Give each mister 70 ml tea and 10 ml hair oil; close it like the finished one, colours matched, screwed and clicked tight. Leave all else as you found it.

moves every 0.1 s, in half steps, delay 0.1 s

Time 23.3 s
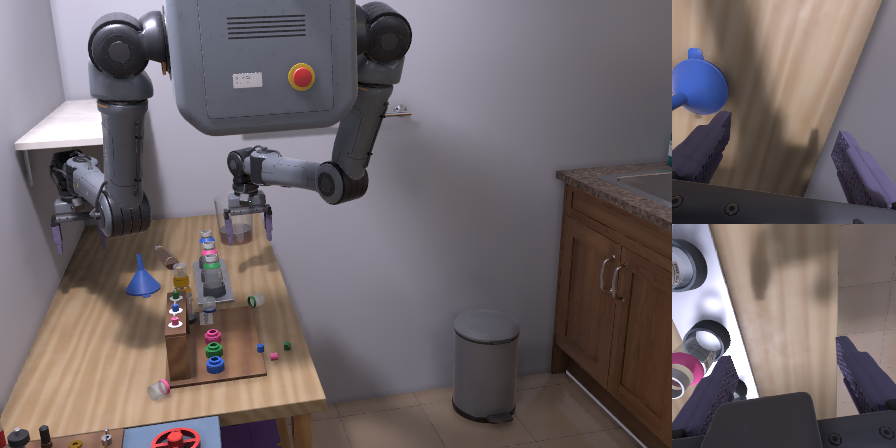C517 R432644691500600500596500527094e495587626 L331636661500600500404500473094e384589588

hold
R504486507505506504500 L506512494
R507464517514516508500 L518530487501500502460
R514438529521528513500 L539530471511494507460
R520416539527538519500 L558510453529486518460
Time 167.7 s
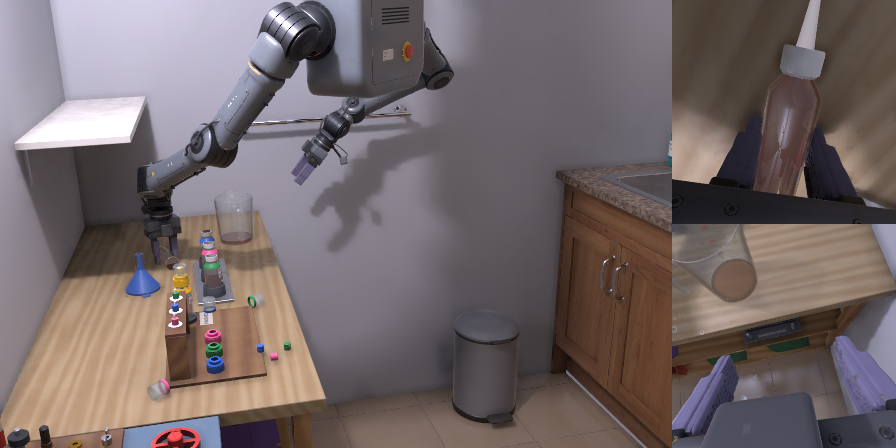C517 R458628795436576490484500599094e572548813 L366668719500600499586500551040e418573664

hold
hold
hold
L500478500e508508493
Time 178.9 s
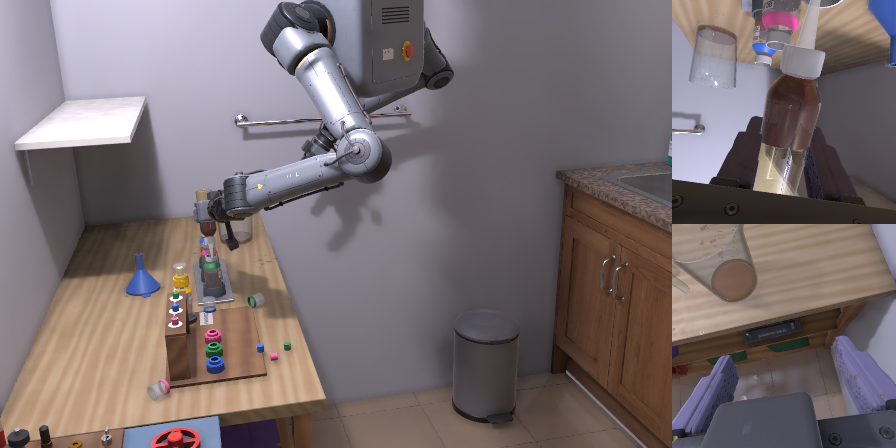C517 R458628795436576490484500599094e572548813 L408618671455535582411494454040e507567597

hold
hold
hold
hold
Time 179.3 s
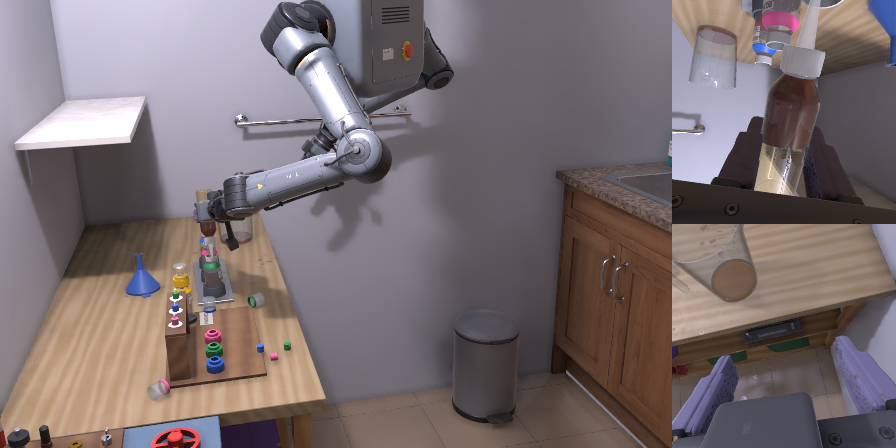C517 R458628795436576490484500599094e572548813 L408618671455535582411494454038e507567597

hold
hold
hold
hold
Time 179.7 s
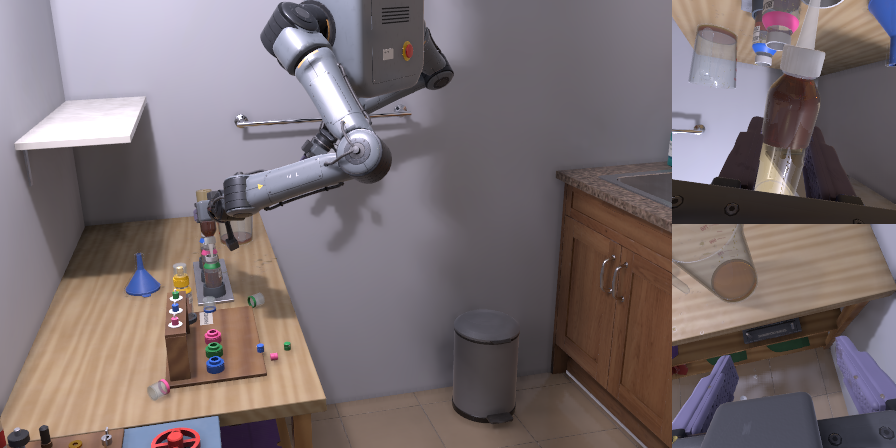C517 R458628795436576490484500599094e572548813 L408618671455535582411494454038e507567597

hold
hold
hold
hold
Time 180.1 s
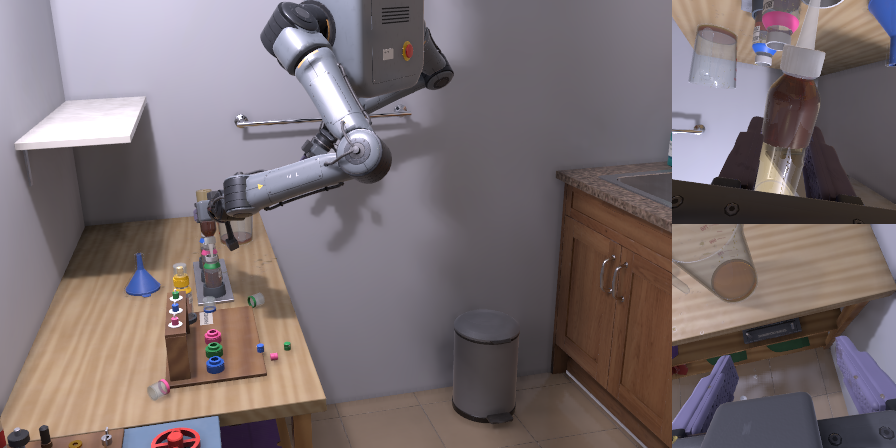C517 R458628795436576490484500599094e572548813 L408618671455535582411494454038e507567597

hold
hold
hold
hold
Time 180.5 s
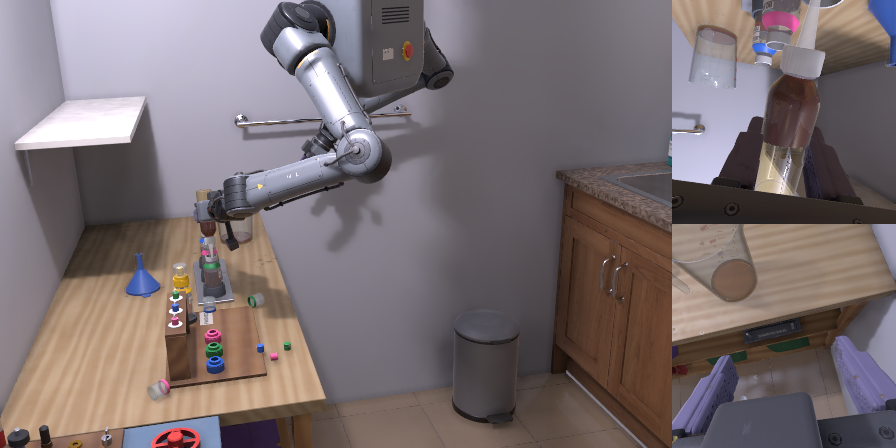C517 R458628795436576490484500599094e572548813 L408618671455535582411494454038e507567597

hold
hold
hold
hold
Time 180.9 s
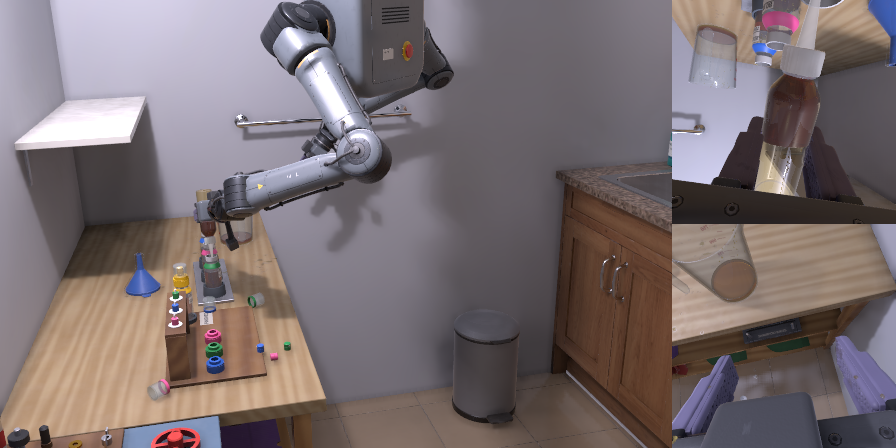C517 R458628795436576490484500599094e572548813 L408618671455535582411494454038e507567597

hold
hold
hold
hold
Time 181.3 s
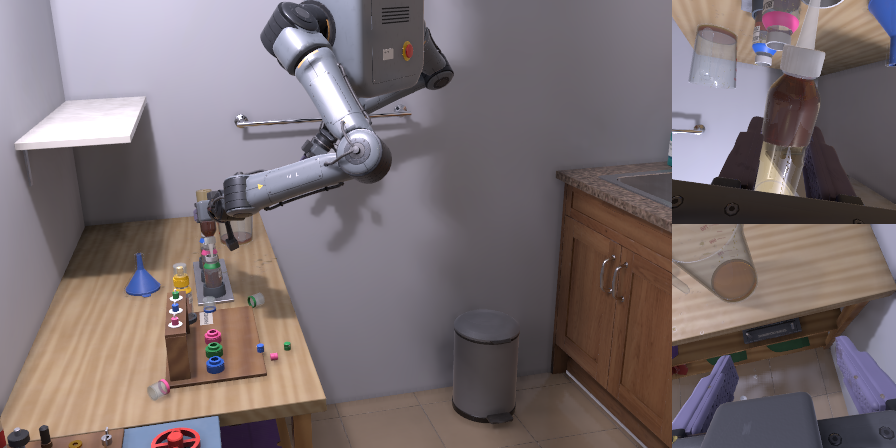C517 R458628795436576490484500599094e572548813 L408618671455535582411494454038e507567597

hold
hold
hold
hold
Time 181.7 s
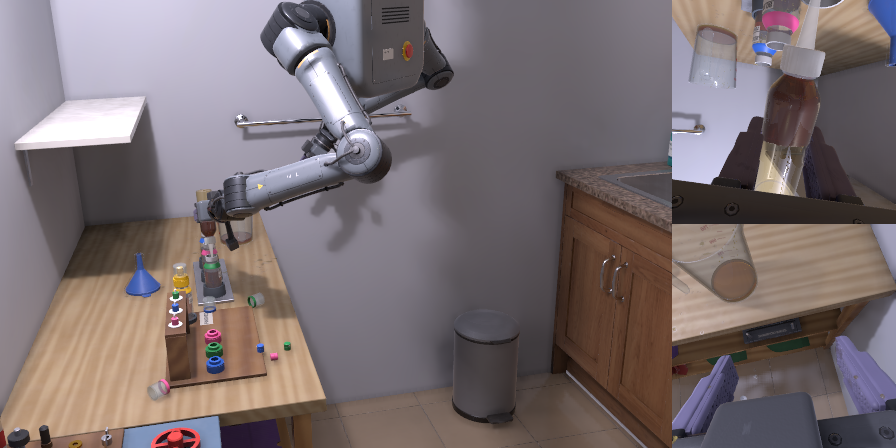C517 R458628795436576490484500599094e572548813 L408618671455535582411494454038e507567597

hold
hold
hold
hold
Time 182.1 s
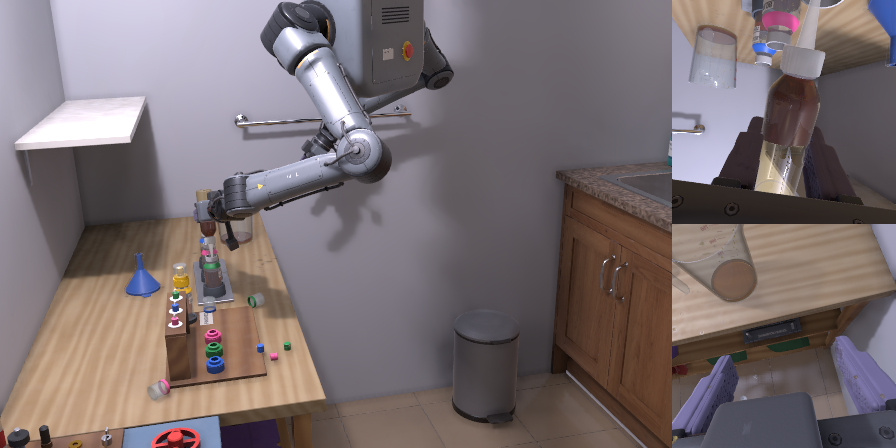C517 R458628795436576490484500599094e572548813 L408618671455535582411494454038e507567597

hold
hold
hold
hold
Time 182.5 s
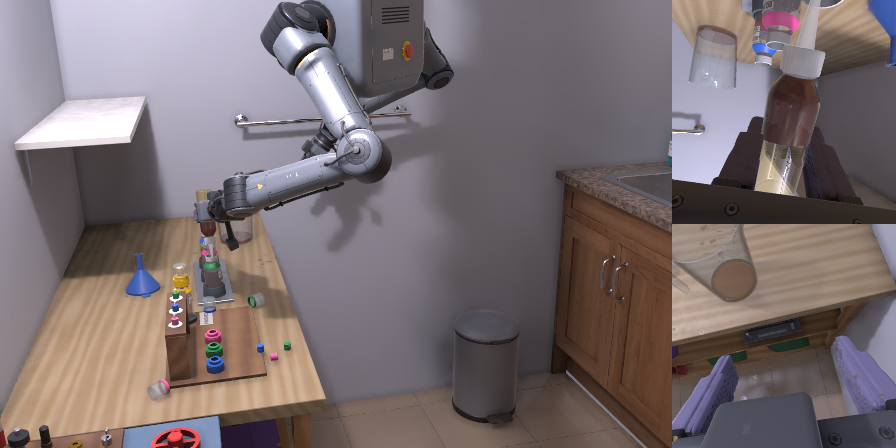C517 R458628795436576490484500599094e572548813 L408618671455535582411494454038e507567597

hold
hold
hold
hold
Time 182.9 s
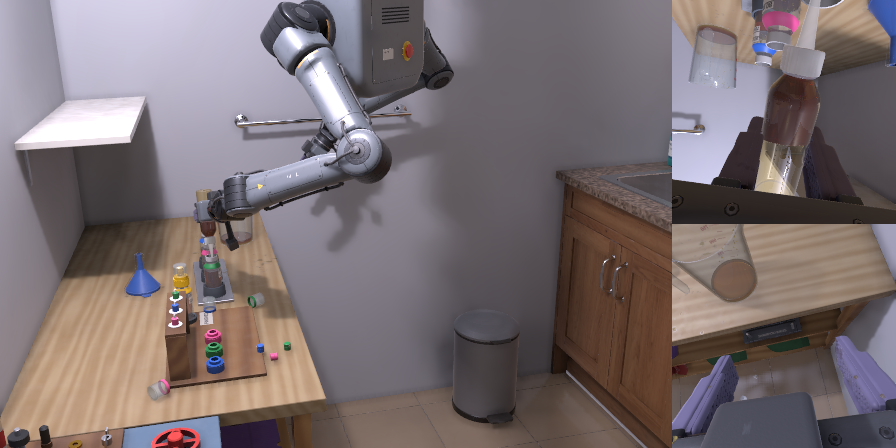C517 R458628795436576490484500599094e572548813 L408618671455535582411494454038e507567597

hold
L500500500500500500508
hold
hold
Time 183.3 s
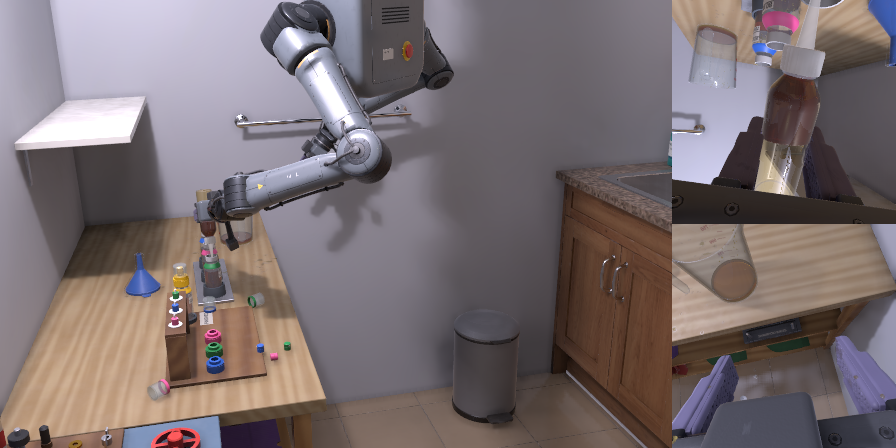C517 R458628795436576490484500599094e572548813 L408618671455535582411494454038e507567597

hold
hold
L499500498500500500508
L499500498500500500508
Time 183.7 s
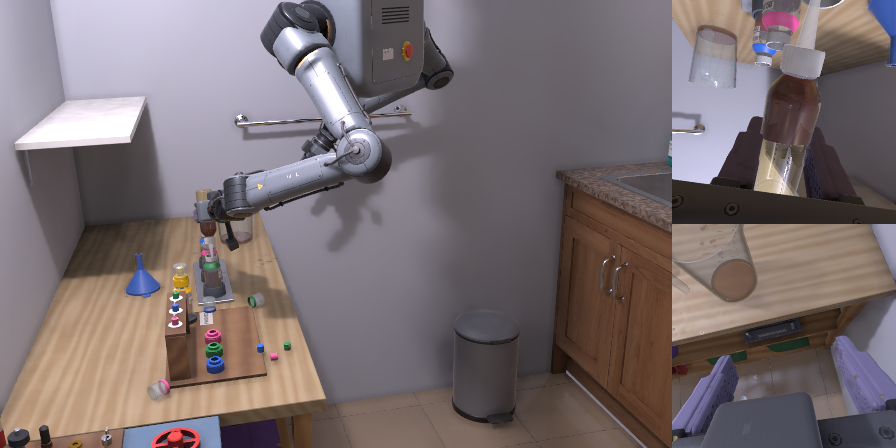C517 R458628795436576490484500599094e572548813 L408618671455535582411494454039e507567597

hold
L500498500500500500508
hold
L500500500
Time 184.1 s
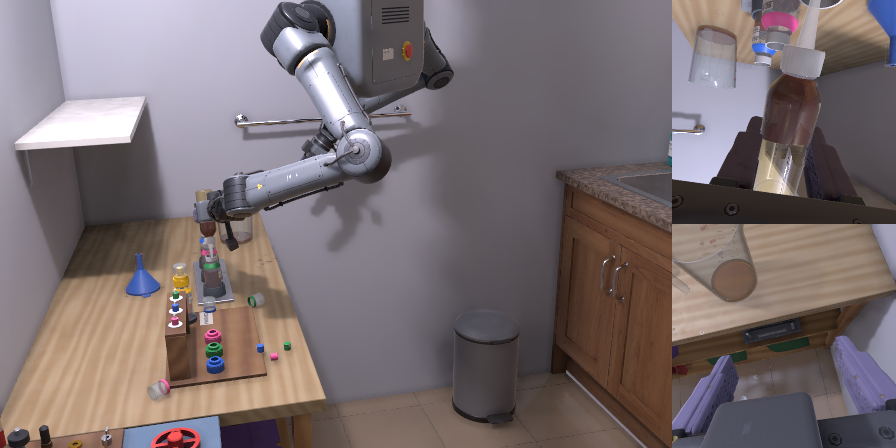C517 R458628795436576490484500599094e572548813 L407618671455535582411494454039e507567597

hold
hold
hold
hold
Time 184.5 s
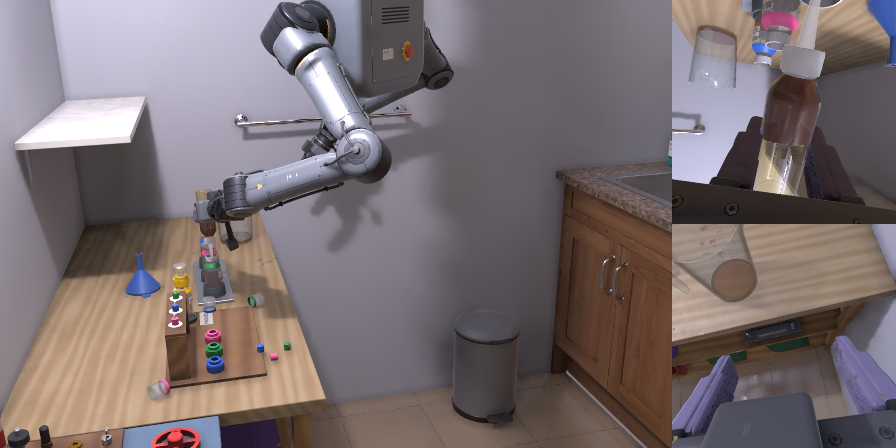C517 R458628795436576490484500599094e572548813 L408618671455535582411494454040e507567597

hold
L500478500
L499458507
L492462534
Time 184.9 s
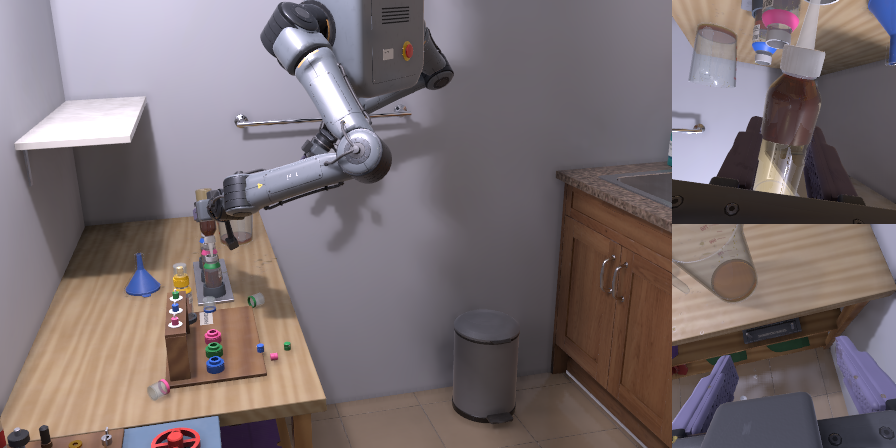C517 R458628795436576490484500599094e572548813 L408616671455535582411494454040e507567597

L483478567
L477488589
L477498593
R500500500 L482510574
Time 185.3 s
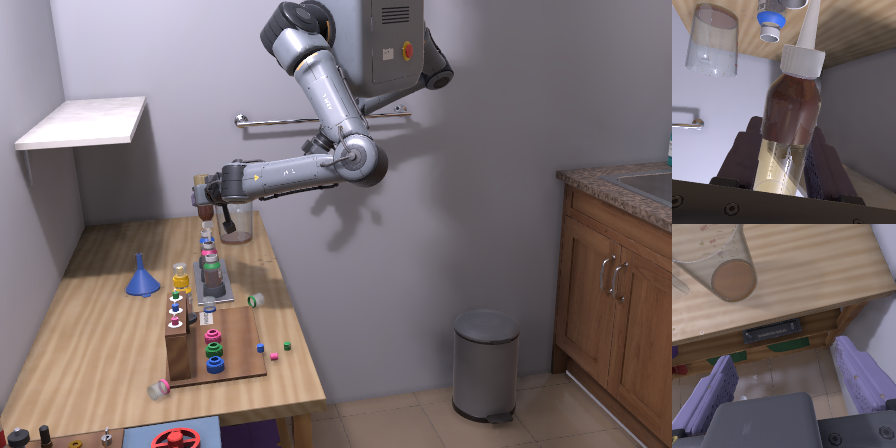C517 R458628795436576490485500599094e572548813 L404611686455535582411494455040e503574604

L488524548
L496534521
L499534503
L501522497
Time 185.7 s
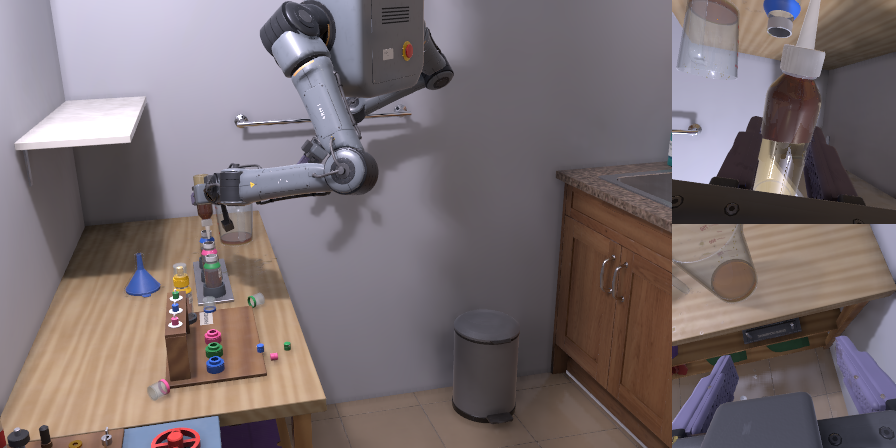C517 R458628795436577490485500599094e572548813 L401616695455535582411494454040e500578609

hold
hold
hold
L500500500500500500490
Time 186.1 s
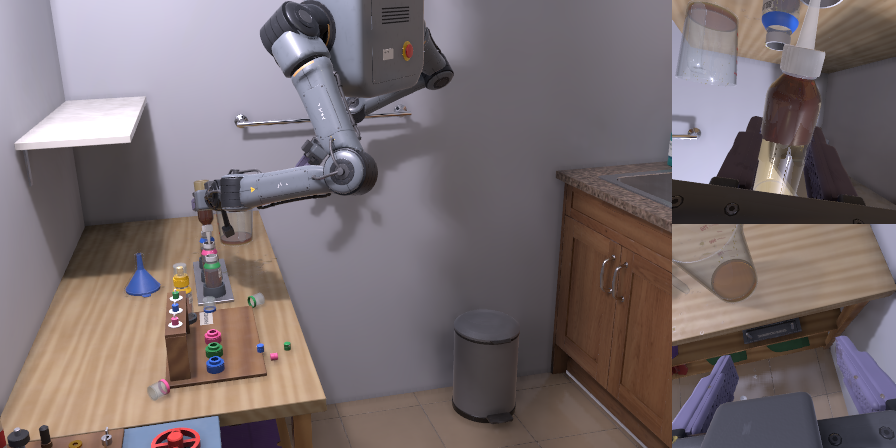C517 R458628795436576490484500599094e572548813 L402618695455535582411494454040e500578609

hold
hold
hold
hold
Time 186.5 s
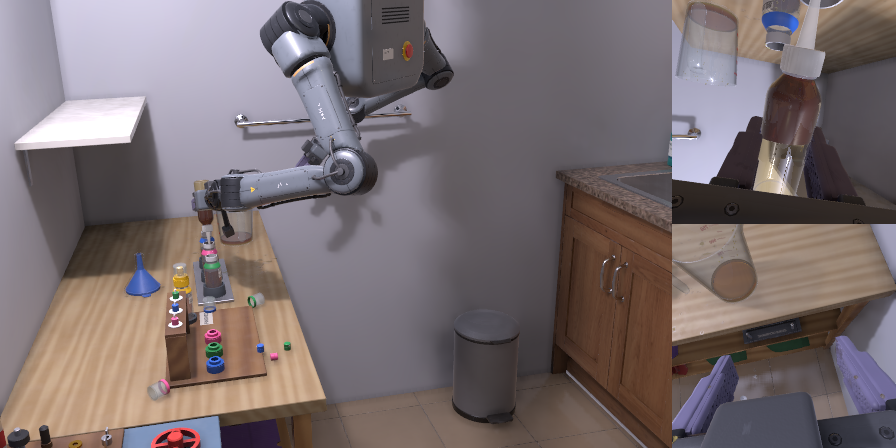C517 R458628795436576490484500599094e572548813 L402618695455535582411494454039e500578609

L500500500500500500490
L500500500500500500490
L500500500500500500490
hold
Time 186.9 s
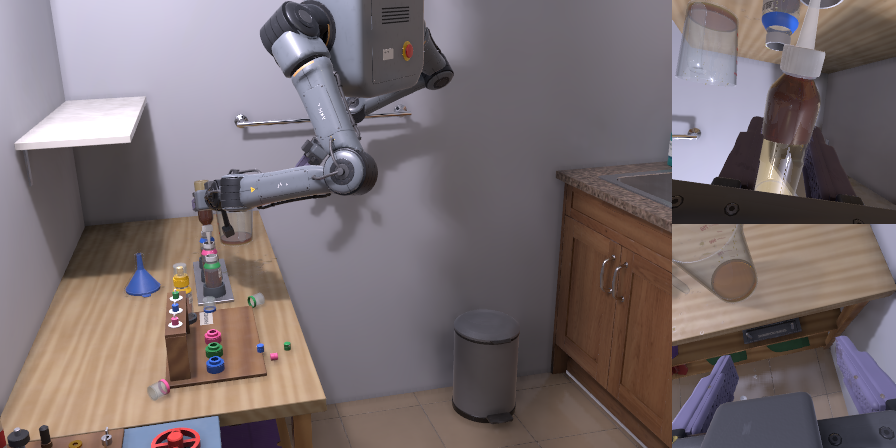C517 R458628795436576490484500599094e572548813 L402618695455535582411494454038e500578609

hold
hold
hold
hold
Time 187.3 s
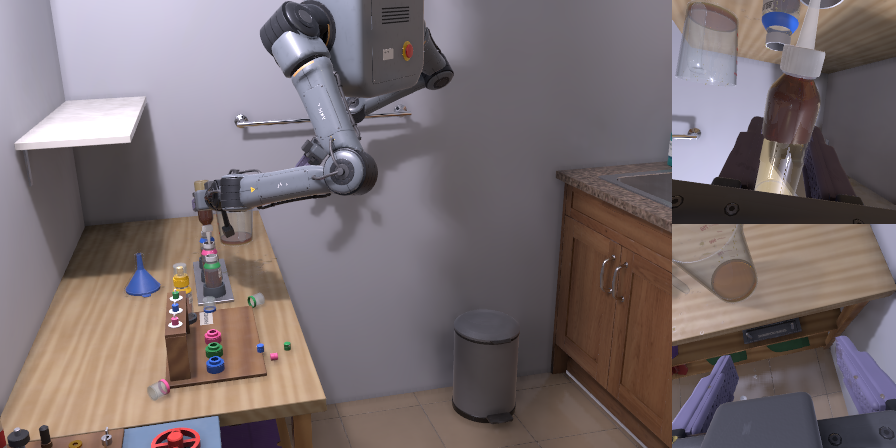C517 R458628795436576490484500599094e572548813 L402618695455535582411494454038e500578609

hold
hold
hold
hold
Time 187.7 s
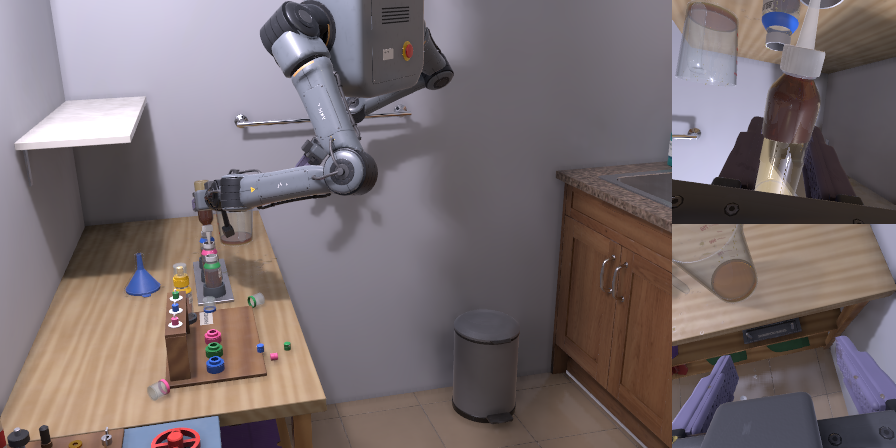C517 R458628795436576490484500599094e572548813 L402618695455535582411494454038e500578609

hold
hold
hold
hold
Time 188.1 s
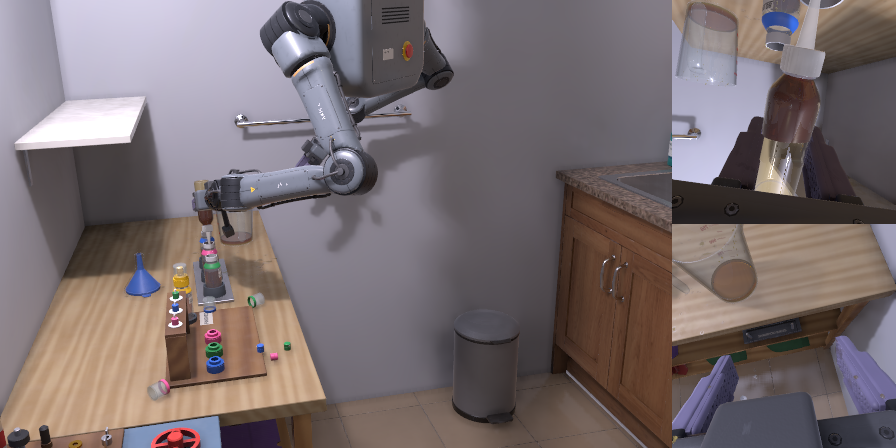C517 R458628795436576490484500599094e572548813 L402618695455535582411494454038e500578609

hold
hold
hold
hold
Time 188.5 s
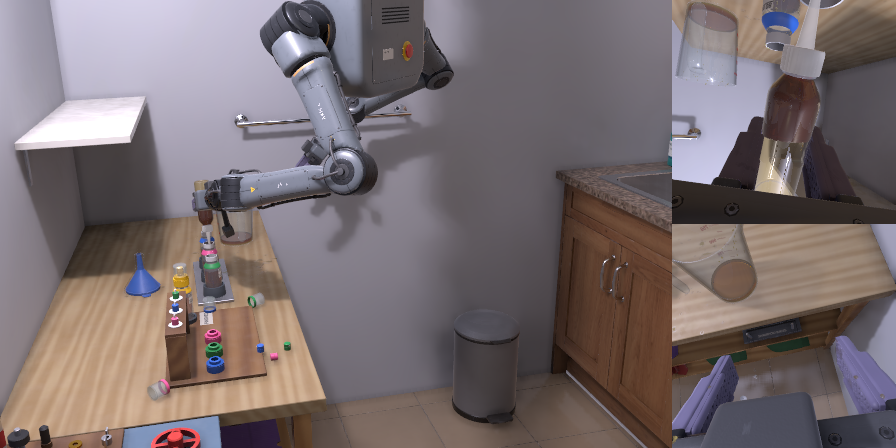C517 R458628795436576490484500599094e572548813 L402618695455535582411494454038e500578609

hold
hold
hold
hold
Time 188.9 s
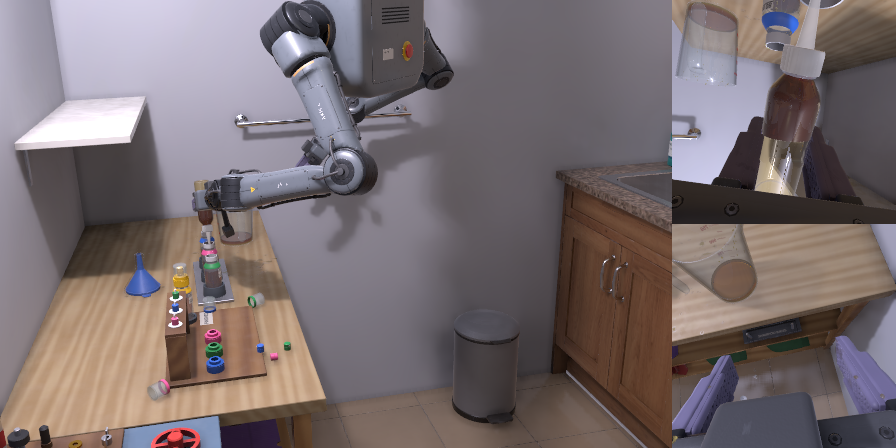C517 R458628795436576490484500599094e572548813 L402618695455535582411494454038e500578609

hold
hold
hold
hold
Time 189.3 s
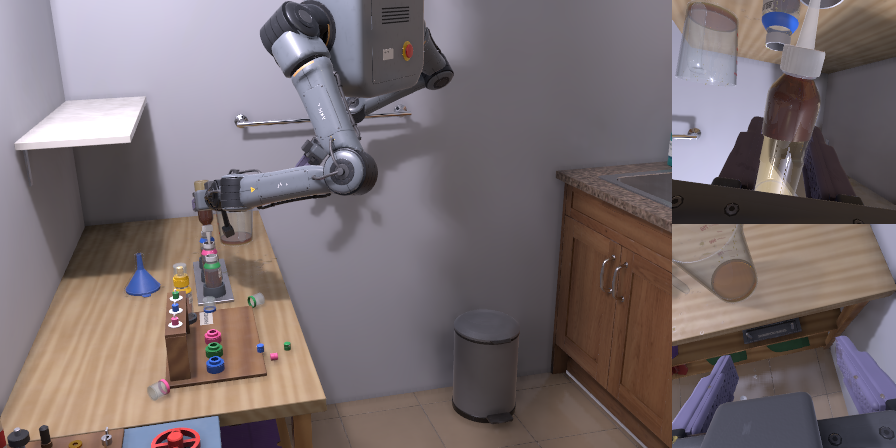C517 R458628795436576490484500599094e572548813 L402618695455535582411494454038e500578609

hold
hold
hold
hold
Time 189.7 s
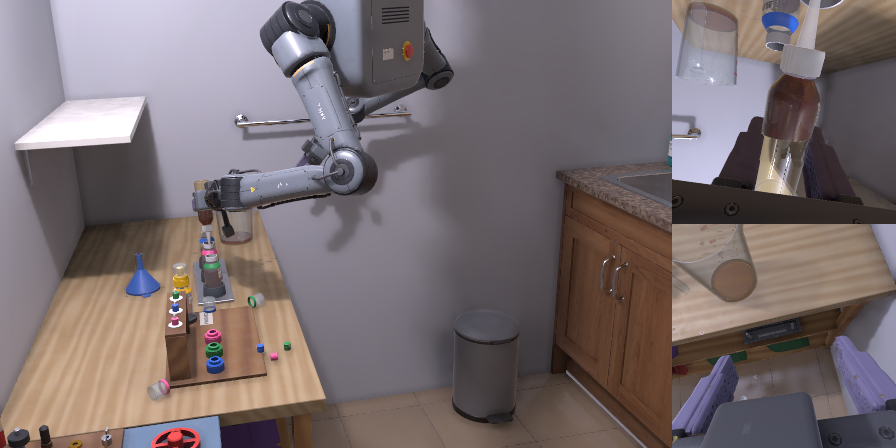C517 R458628795436576490484500599094e572548813 L402618695455535582411494454038e500578609

hold
hold
hold
hold
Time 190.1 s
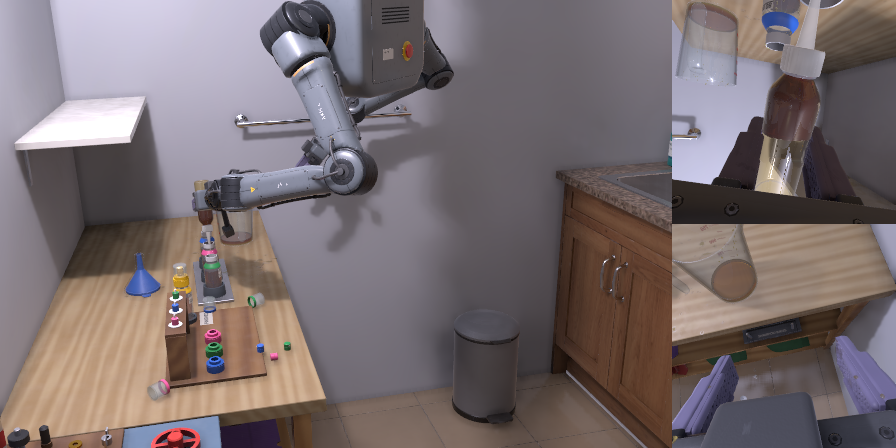C517 R458628795436576490484500599094e572548813 L402618695455535582411494454038e500578609

hold
hold
hold
hold
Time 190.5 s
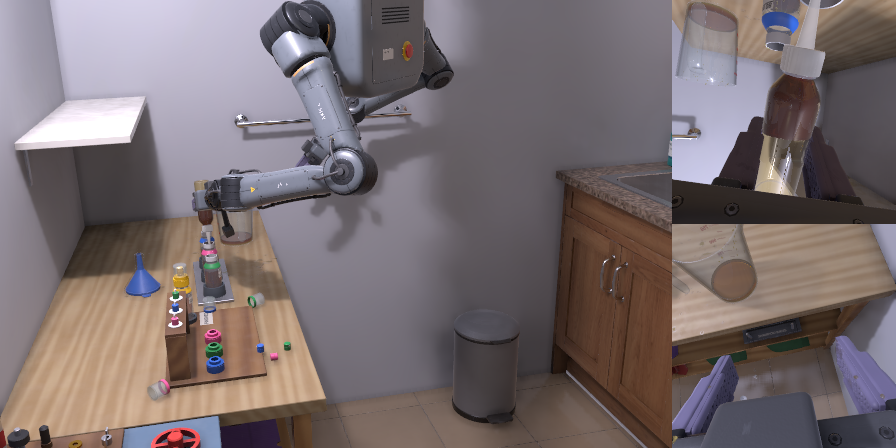C517 R458628795436576490484500599094e572548813 L402618695455535582411494454038e500578609

hold
hold
hold
hold
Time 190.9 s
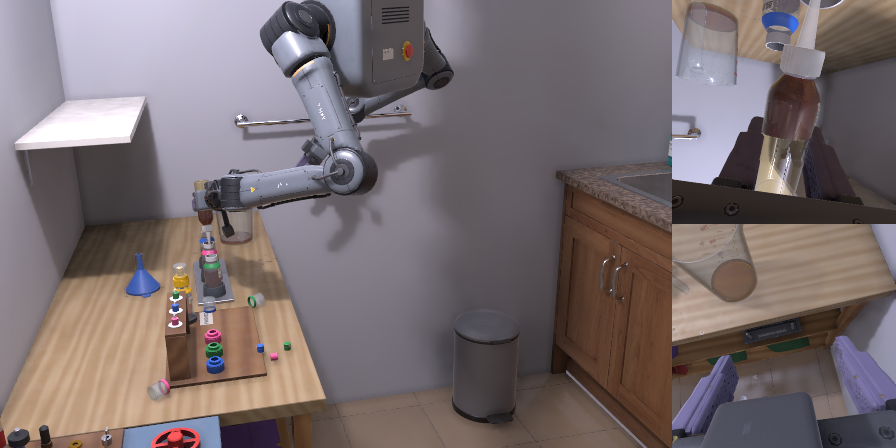C517 R458628795436576490484500599094e572548813 L402618695455535582411494454038e500578609

hold
L500498500500500500508
hold
L500500500
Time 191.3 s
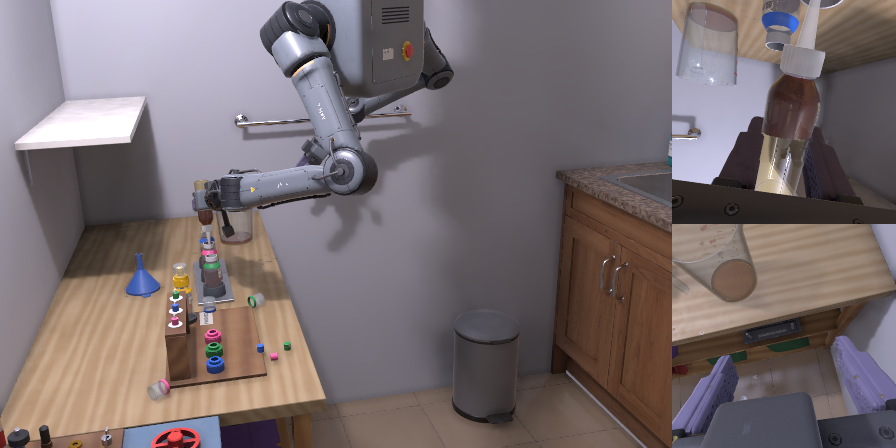C517 R458628795436576490484500599094e572548813 L402618695455535582411494454038e500578609

hold
hold
L500500500500500500508
L500500500500500500508
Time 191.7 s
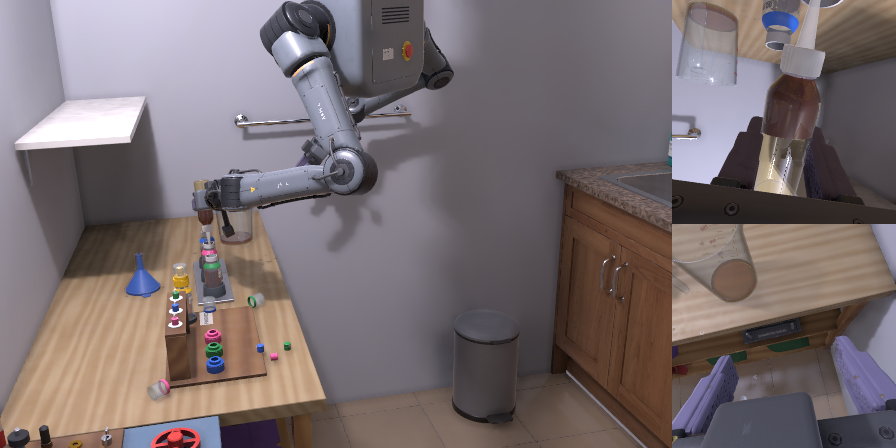C517 R458628795436576490484500599094e572548813 L402618695455535582411494454039e500578609

hold
L500500500500500500508
hold
hold
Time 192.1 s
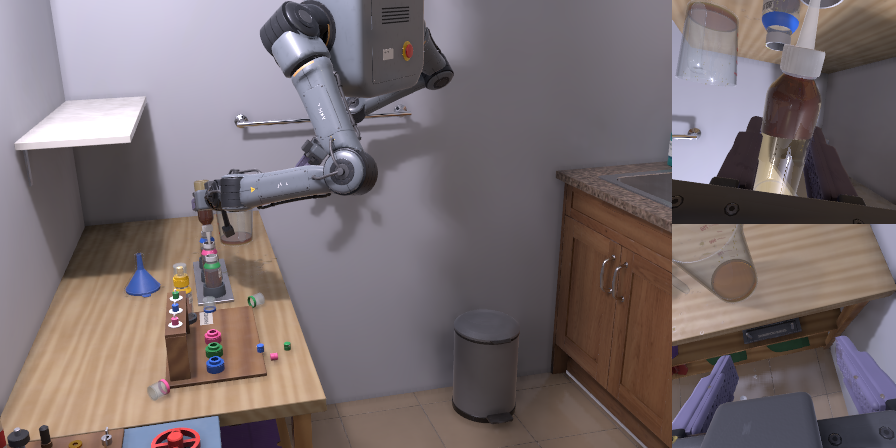C517 R458628795436576490484500599094e572548813 L402618695455535582411494454039e500578609

hold
hold
hold
hold
